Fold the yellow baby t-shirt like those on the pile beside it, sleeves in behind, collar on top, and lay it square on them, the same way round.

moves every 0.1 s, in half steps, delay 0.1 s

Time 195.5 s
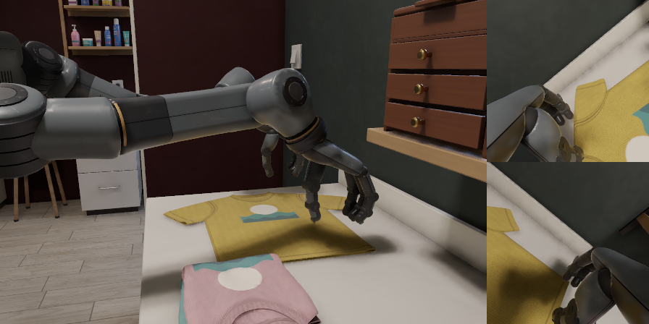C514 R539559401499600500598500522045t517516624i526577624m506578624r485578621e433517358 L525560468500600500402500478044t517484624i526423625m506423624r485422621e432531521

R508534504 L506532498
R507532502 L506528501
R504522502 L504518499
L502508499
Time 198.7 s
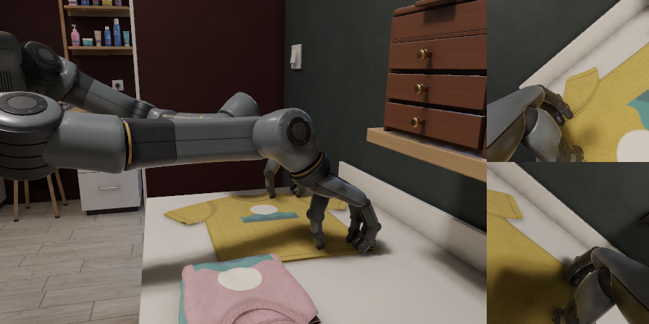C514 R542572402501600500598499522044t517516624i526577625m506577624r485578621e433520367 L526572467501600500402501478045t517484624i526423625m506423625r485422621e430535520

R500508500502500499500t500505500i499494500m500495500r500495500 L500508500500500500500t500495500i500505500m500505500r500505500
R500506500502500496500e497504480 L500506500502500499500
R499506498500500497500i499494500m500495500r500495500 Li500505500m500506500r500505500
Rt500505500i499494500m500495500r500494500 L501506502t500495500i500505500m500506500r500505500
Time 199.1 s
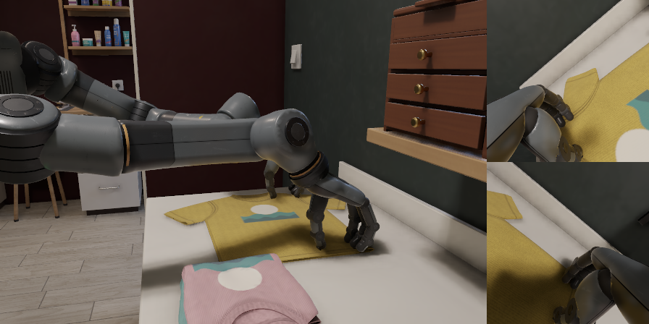C514 R542572403503600501597497522037t517519624i526572625m506573624r485573621e433521364 L526572467502600500402502478037t516481624i526427625m506428625r485427621e430535520

R502506499i499494500m500495500r500494500 Li500505500m500506500r500505500
Rt500505500i499493500m500495500r501494500 Lt500495500i500505500m500506500r500505500
Rt500505500i499493499m500495500r501494500 Lt500495500i500505500m500506500r500505500
Rt500506500i499493499m500495500r501494500 Lt500495500i500505500m500506500r500505500
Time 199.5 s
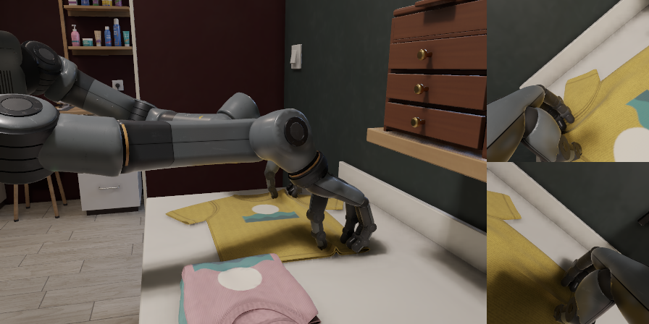C514 R542572403503600500597497522028t516521624i525565625m506567624r486567621e433521364 L526572467502600500402502478028t516478624i525432625m506434625r486432621e430535520

Rt500506500i499494500m500495500r501494500 Lt501494500i500505500m500506500r500505500
Rt500506500i500495500m500495500r501494500 Lt501494500i500505500m500506500r500506500
Rt500506500i500495500m500495500r501494500 Lt501494500i499505500m500506500r500506500
Rt501507500i499494500m500495500r501494500 Lt500494500i499505500m500506500r501506500
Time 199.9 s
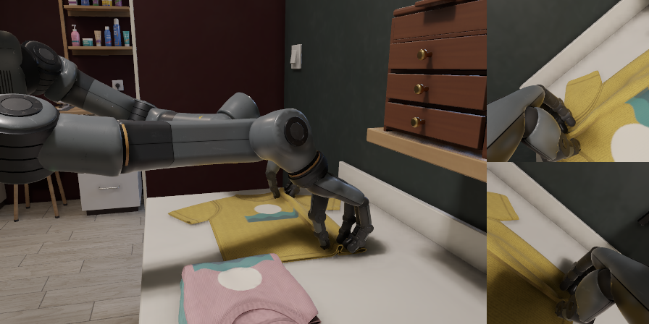C514 R542571403503600500597497522015t516527624i524557625m506560625r486558621e433520364 L526572467502600500402502478015t517472624i525439625m506442625r486440621e430535520

Rt501507500i499494500m500495500r501494499 Lt500494500i499506500m500506500r501506500
Rt501508499i499493499m500495500r501494499 Lt500493500i499506500m500506500r501506500
Rt500508499i499493498m500495500r501494500 Lt500493499i499506499m500506499r501506500
Rt500508500m500495500 Lt500493499i499506499m500505499r501506500
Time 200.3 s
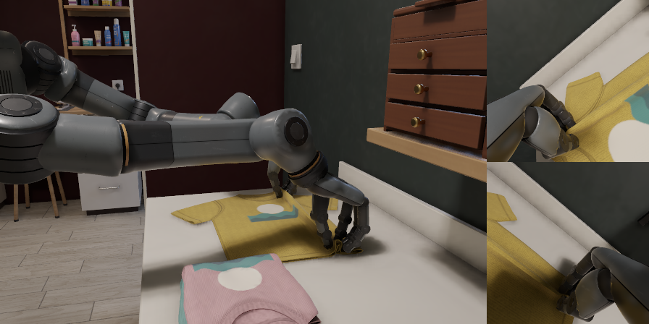C514 R542571403503600501597497522004t517533624i524551625m506555625r487551621e433520364 L526572467502600500402502478003t517467624i524445625m506449625r487447621e430535520

Rt500502499m500494499r500497500 Lt500496499i499506499r500505499
Ri500497499m500494499 Lt500497499m500502499
Rt502519494i499491497m500495498 Lt501488497i500505498m500504498
Rt504535486i499483492m500492495 Lt503472490i499513494m500508496
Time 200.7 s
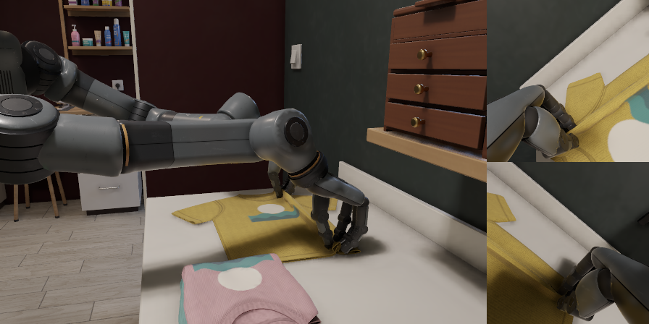C514 R542572403503600501597497522000t517533624i524550624m506550625r487548621e433521364 L526572467502600500402502478001t516467624i524449625m506450625r487452621e430535520

Rt507545476i498476487m500489493 Lt506459480i498520489m500513493
Rt507544476 Lt507456476i498523487m500515492
Li498524487
hold
Rt507543476m500487493 L501506502
R503498498 L501498502500500500500m500516491
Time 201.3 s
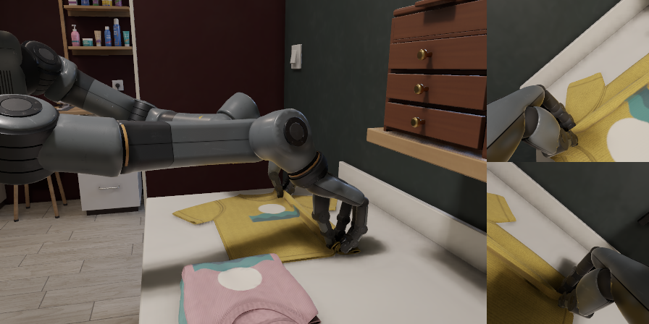C514 R542572403503600501597497522000t516537624i524551625m506551625r487548621e433521364 L526572467502600500402502478000t516464624i524448625m506449626r487452621e430535520

R503488498 L501488502500500497500t507457476
R504480499500500497500i498474486 L502480503
R503472500501500494500 L500472503502500496500
R500466500501500494500m500486492 L501464502501500494500
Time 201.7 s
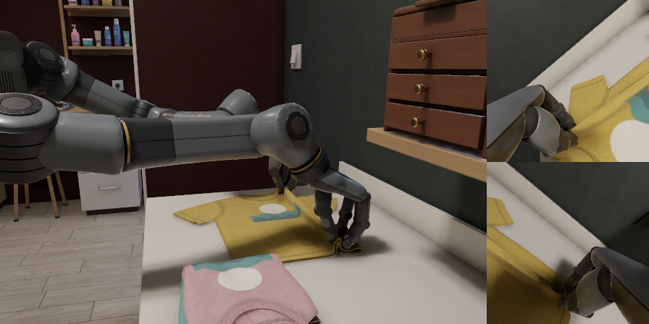C514 R543569403504600501597496522000t516537624i524551625m506552625r487548621e433520363 L527569468504600501402504478000t516464624i524448625m506449626r487452621e430534521

R502460499501500494500 L502460503502500493500
R506458501502500493500 L505458503502500493500
R508454504504500492500 L507456505503500490500
R510454503503500490500 L508454504501500489500
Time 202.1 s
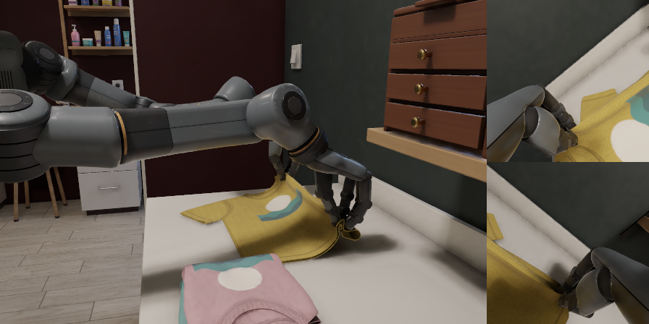C514 R543560403509600502597491522000t516537624i524551625m506552625r487548621e433519360 L528560468509600502403509478000t516464624i524448625m506449626r487452621e430532522

R510454503501500489500 L508454504501500489500
R509458505503500488500 L509456505504500489500
R509462505503500488500 L511462504504500489500
R508468504503500490500 L511468504503500490500e503486508
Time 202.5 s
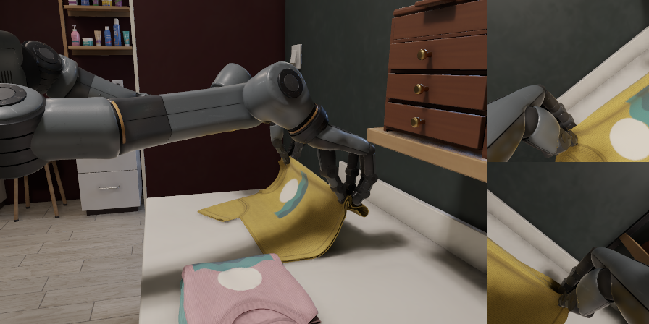C514 R546549404519598504596481522000t516537624i524551625m506552625r487548621e433517357 L530550469519598504404519478000t516464624i524448625m506449626r487452621e431530523

R508474504503500490500 L508472504501500492500
R508478504503500490500 L505476503501500492500
R505482503502500493500 L505482503502500493500
R503490500 L504490502502500496500
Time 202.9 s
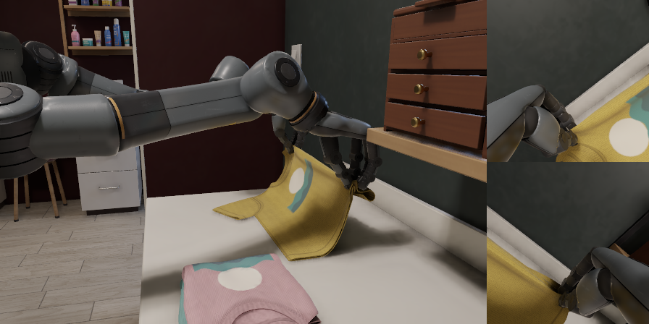C514 R548544405524597506594475522000t516537624i524551625m506552625r487548621e433517356 L532545470524597505405525479000t516464624i524448625m506449626r487452621e432528524

hold
R500500500
hold
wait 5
R502492503500500497500 L501492504500500497500
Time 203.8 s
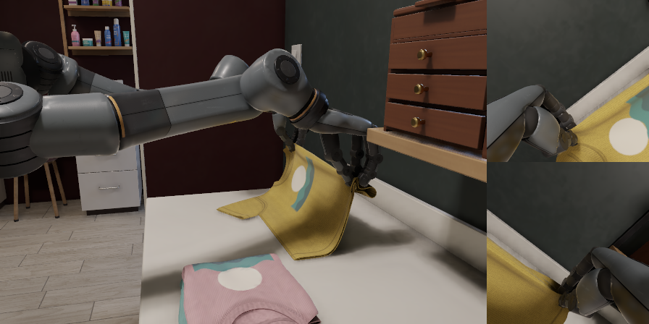C514 R548543405525597506594474522000t516537624i524551625m506552625r487548621e433516356 L532544470525597506406526479000t516464624i524448625m506449626r487452621e432528524

R503482508501500494500 L503482508501500494500
R505478509502500493500e502490496 L505478509502500493500
R505476509501500492500 L505476509502500493500
R506474508501500492500 L506474511501500492500
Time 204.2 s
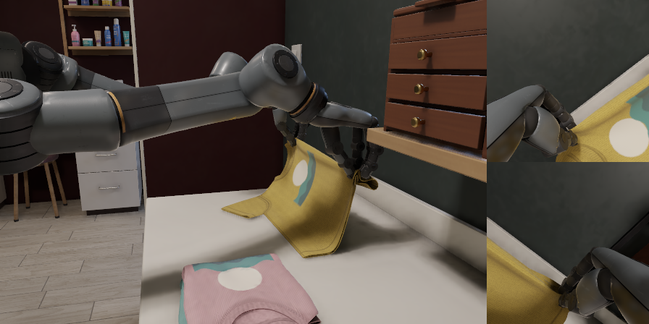C514 R549540407529595507593470521000t516537624i524551625m506552625r487548621e433515356 L533540472529595507407530479000t516464624i524448625m506449626r487452621e432527524

R507472509503500490500 L506470511503500490500
R508466514503500490500 L507468512503500490500
R510462513503500490500 L510462513503500490500
R512460511503500488500 L512460511503500488500
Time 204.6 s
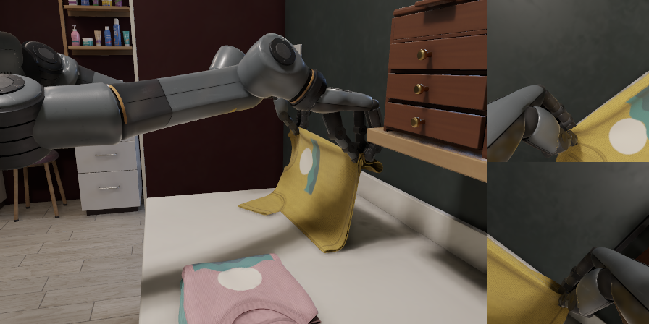C514 R551533409536593508591464521000t516538624i524551625m506552625r487548621e434514357 L535534474536593508409536479000t516464624i524448625m506449626r487452621e431526526

R513458510503500488500 L513458510503500488500
R515456509503500488500 L515454509503500488500e504482505
R516454508503500485500 L516450508504500486500
R516452508504500486500 L516452508504500486500
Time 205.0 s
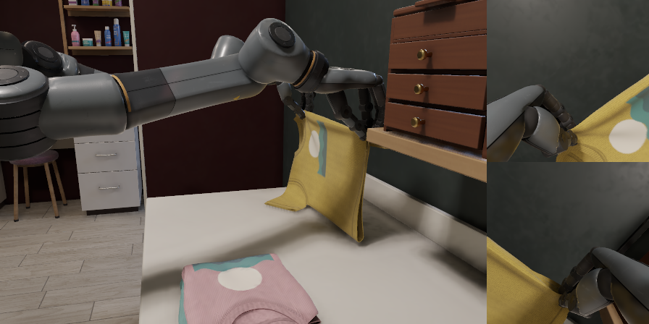C514 R555523412544589510587455520000t516538624i524550625m506552625r487548621e435512359 L539524477544589510413546480000t516463624i524448625m506449626r487452621e432523526

R518452506503500488500 L516454508503500488500
R518454506503500488500 L516454508503500488500
R516456508503500488500 L516456508503502488500
R515458506501500489500 L515458506501502489500
